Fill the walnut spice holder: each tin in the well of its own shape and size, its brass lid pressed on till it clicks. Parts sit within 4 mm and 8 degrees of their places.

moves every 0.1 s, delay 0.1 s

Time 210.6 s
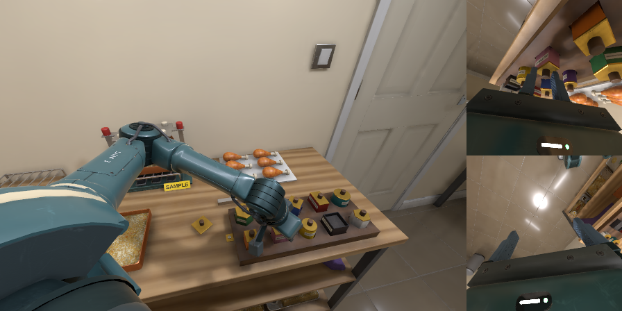C535 R626552232500600500417500555110e621531165 L536614325537588531435500576029e448555338 E534534

L497491501500499501500
L492483502499498502500
L479483505497494504500
L466488509494490505500
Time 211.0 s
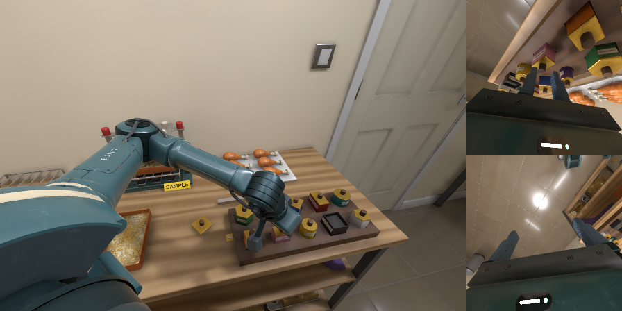C535 R626552232500600500417500555110e621531165 L533610325534589531433500574029e447553338 E534534

L456496511492487507500
L451501512491486508500
L449504512490485508500
L448504512490485507500
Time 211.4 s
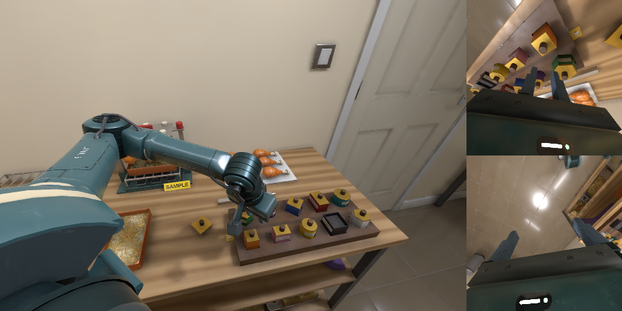C535 R626552232500600500417500555110e621531165 L514608330520595525420500560029e433549335 E534534

L449504512490485507500
L449504512489485507500
L451505511489485506500
L452506511489485505503
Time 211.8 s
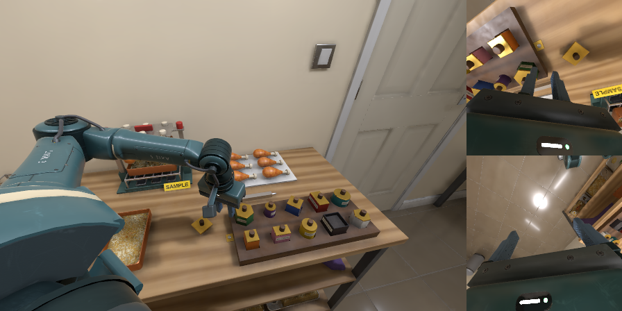C535 R626552232500600500417500555110e621531165 L493610335506599513409500541029e417548328 E534534

L458514509490487504500
L468522507492490503500
L481526504496494502500
L492524502
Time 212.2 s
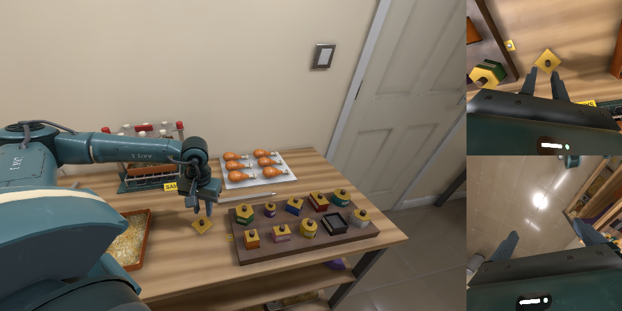C535 R626552232500600500417500555110e621531165 L477617338500600500403500525029e406547320 E534534

L498515501
L500506500500500500500
hold
hold
hold
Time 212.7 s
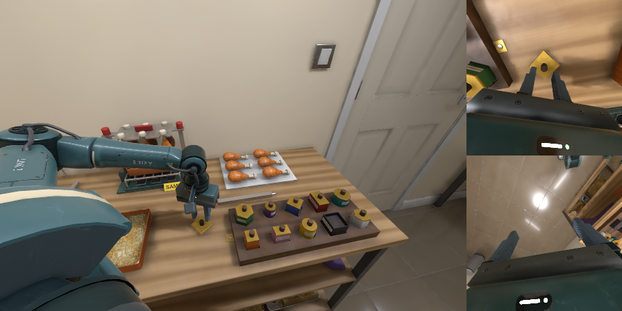C535 R626552232500600500417500555110e621531165 L476622338500600500403500524032e406548320 E534534

hold
L500507499
L500514498500500499500
L500516498e502500502
L500513499
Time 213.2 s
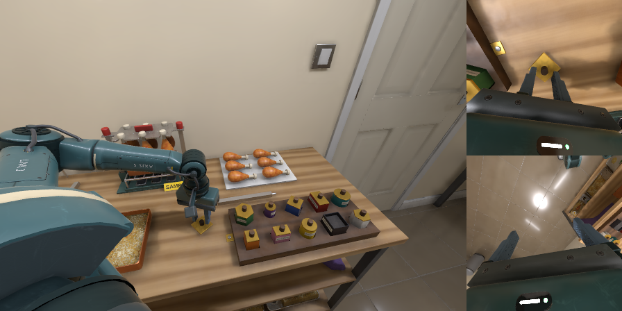C535 R626552232500600500417500555110e621531165 L476626338500600500403500524032e406549320 E534534

L500508500
hold
hold
L500499500500500500468
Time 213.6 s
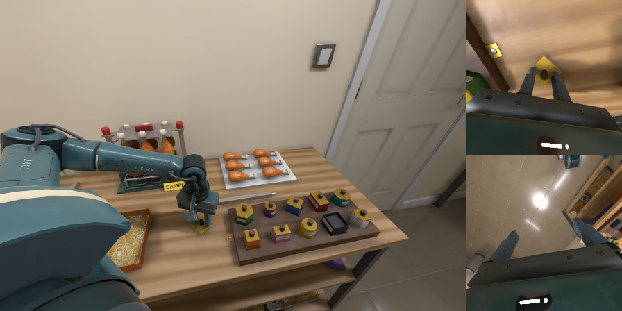C535 R626552232500600500417500555110e621531165 L476628338500600500403500524032e407549321 E534534

hold
L500500500
hold
hold
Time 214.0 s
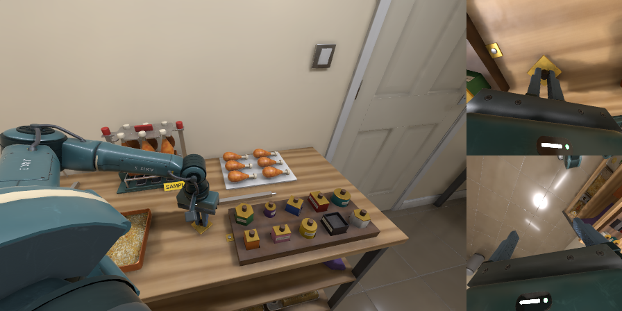C535 R626552232500600500417500555110e621531165 L476628338500600500403500524014e407549321 E534534

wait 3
L500490500
L500478500
L502464500
L506456500
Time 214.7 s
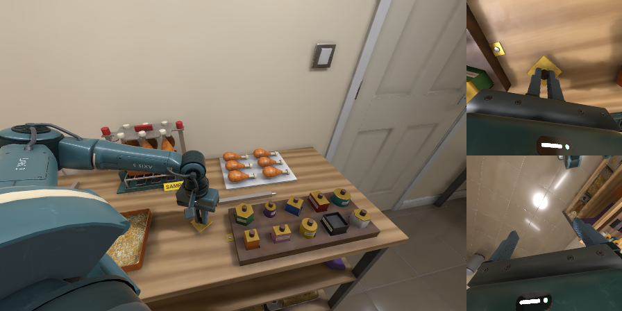C535 R626552232500600500417500555110e621531165 L476622338500600500403500524014e405547319 E534534

L515457499500503500500
L526464498499505500500
L539478498499507501500
L549489498500508501500
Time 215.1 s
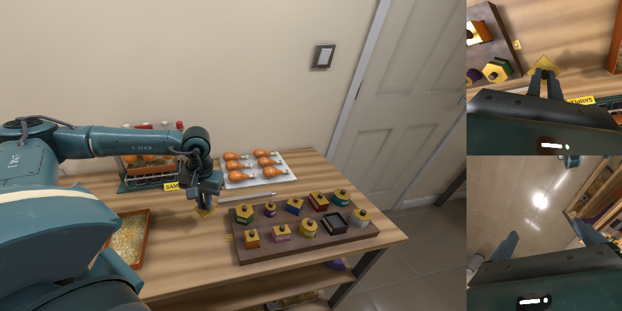C535 R626552232500600500417500555110e621531165 L482607337501600500404501528014e408545322 E534534

L554496497500509500500e549500528
L555499497500509499500e552498524
L554500497500510499500
L554501497500510500500
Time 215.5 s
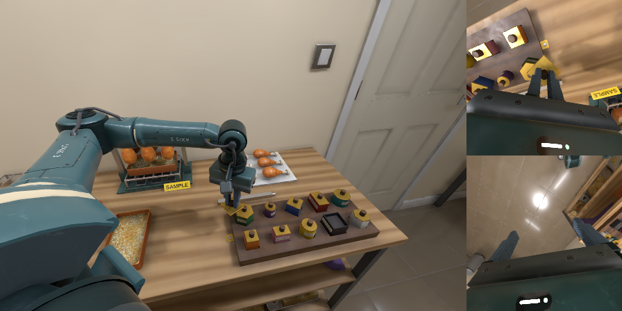C535 R626552232500600500417500555110e621531165 L503605336500600499408500539014e428545334 E534534

L553500497500509500500
L554500497501509499500
L554500497501510499500
L554500497500510499500
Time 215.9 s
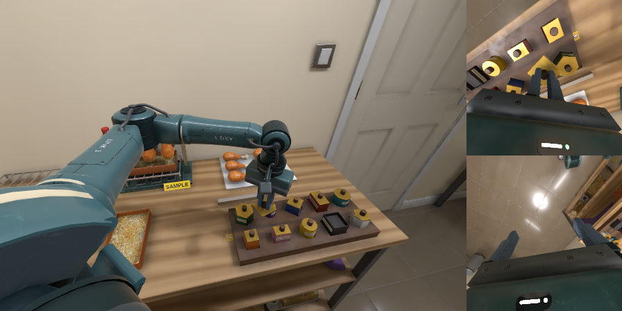C535 R626552232500600500417500555110e621531165 L529604335500600500415500553014e456546339 E534534

L554500497500509499500
L555499497500509499500
L554500497500509500500
L554500497500510500500
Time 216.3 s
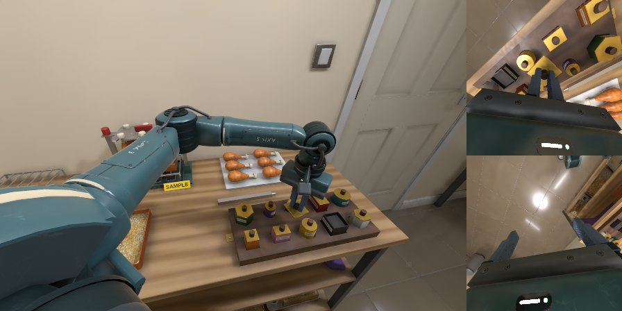C535 R626552232500600500417500555110e621531165 L551604334500600499423500564014e479547336 E534534

L552500498501509499500
L548500498501508499500
L537501499501507499500
L526502499500505499500
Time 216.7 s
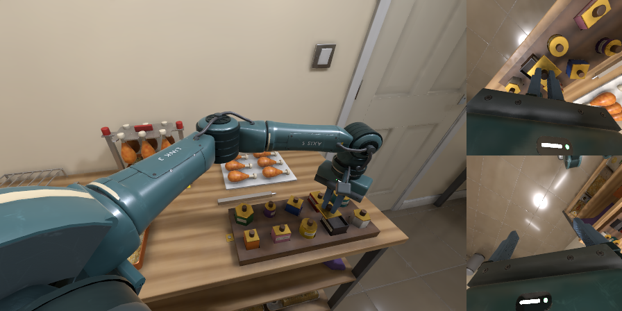C535 R626552232500600500417500555110e621531165 L572604333499600499432500573014e499547326 E534534

L512502501
L504501500
hold
hold
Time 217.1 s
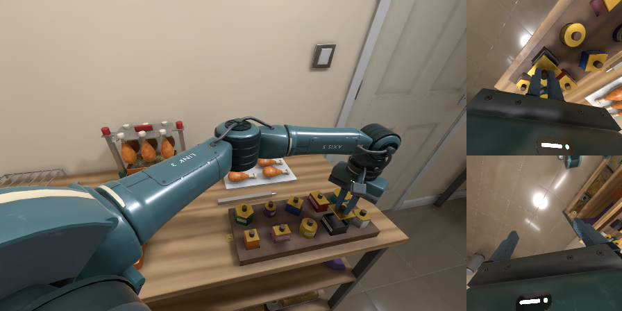C535 R626552232500600500417500555110e621531165 L577605333500600500434500575014e502547324 E534534

L499509502
L499518503501500499500
L499522502
L500519501
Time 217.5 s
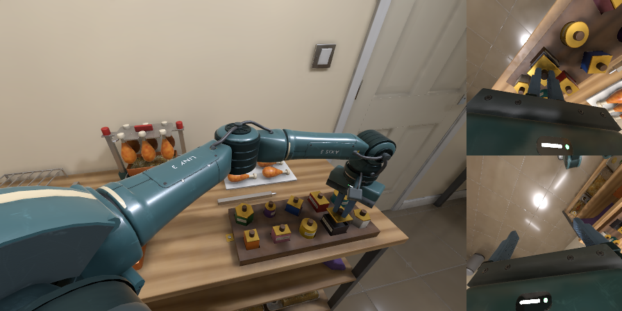C535 R626552232500600500417500555110e621531165 L577611333501600500434500575014e502550324 E534534

L500517500
L500516500
L500515501
L500518501
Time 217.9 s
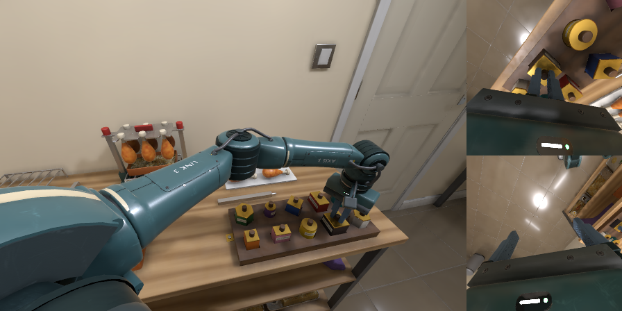C535 R626552232500600500417500555110e621531165 L577615334501600501434500576014e503553324 E534534

L500519501
L499517500
hold
hold
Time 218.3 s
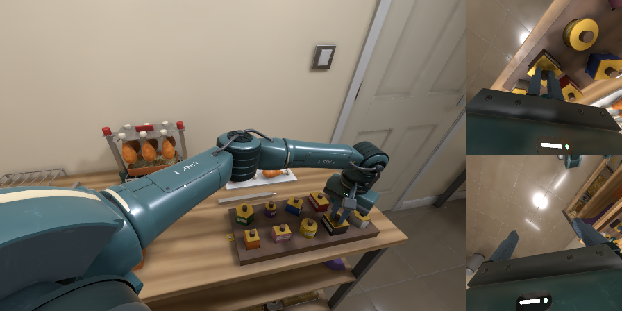C535 R626552232500600500417500555110e621531165 L578616334502600501434500575014e503553324 E534534

L499510500
L499504500
L500500500
L500496500
hold
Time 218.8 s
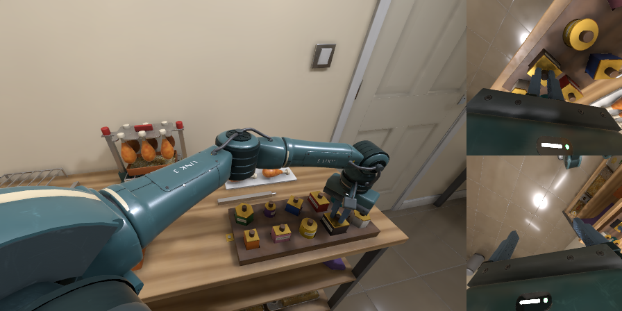C535 R626552232500600500417500555110e621531165 L577615333501600501434500575014e502552324 E534534

L500497500
hold
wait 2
L500503500
L500506500500501500515
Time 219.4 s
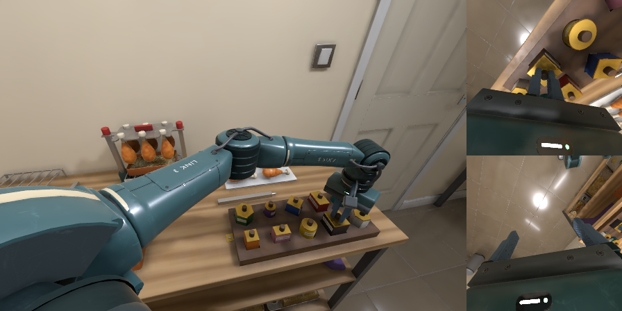C535 R626552232500600500417500555110e621531165 L577615333501600500434500575014e502552324 E534534

L500504500
L500500500500500500500
hold
L499499501
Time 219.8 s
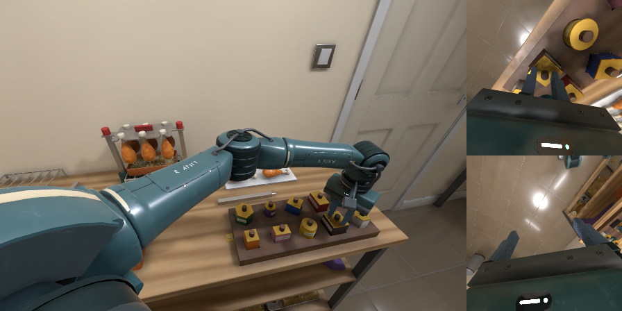C535 R626552232500600500417500555110e621531165 L577616333501600500435500576029e502552324 E534534

L500492500
L501483500500500500540
L501471500500500500540
L501462500499500500540
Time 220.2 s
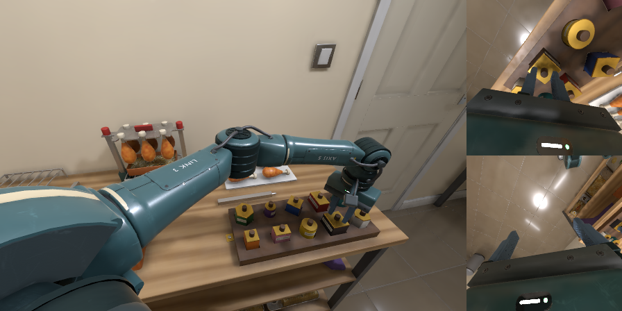C535 R626552232500600500417500555110e621531165 L577611333501600500435500576036e502549324 E534534

L502456500499500500540
L503454500500500501540
L503455501500500501540
L502459501500500500540
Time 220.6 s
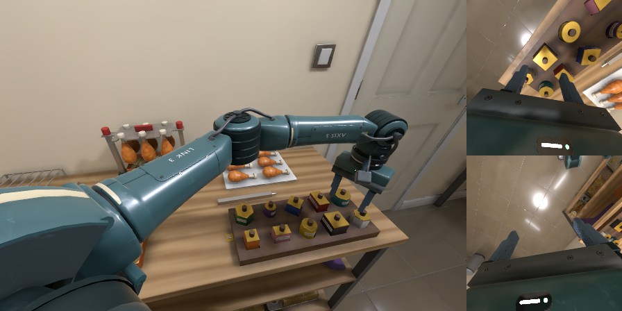C535 R626552232500600500417500555110e621531165 L578592333500600500435500576072e504539323 E534534

L501469501500500500533
L502478500
L501489500
hold
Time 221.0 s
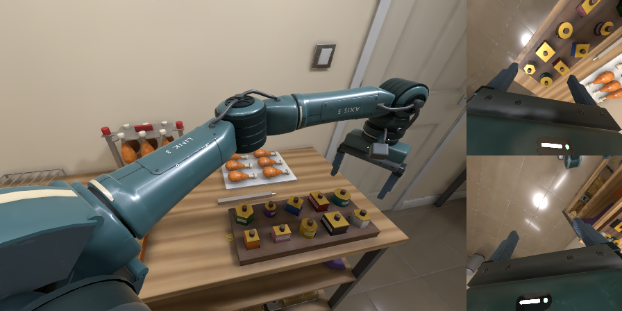C535 R626552232500600500417500555110e621531165 L579581334500600500435500576104e505535322 E534534

hold
hold
hold
hold
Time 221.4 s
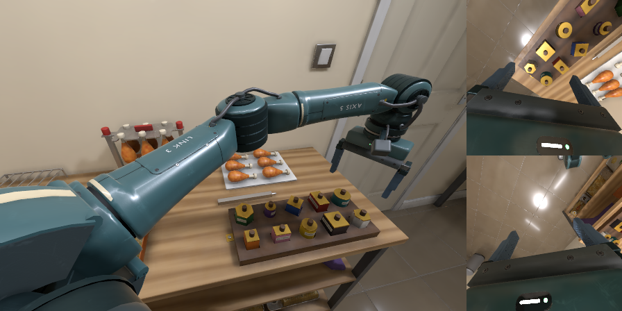C535 R626552232500600500417500555110e621531165 L579580334500600500435500576110e505534322 E534534

hold
hold
hold
hold
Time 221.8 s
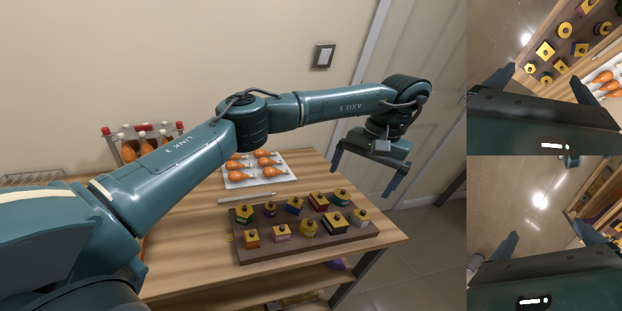C535 R626552232500600500417500555110e621531165 L578580334500600500435500576110e505534322 E534534

done
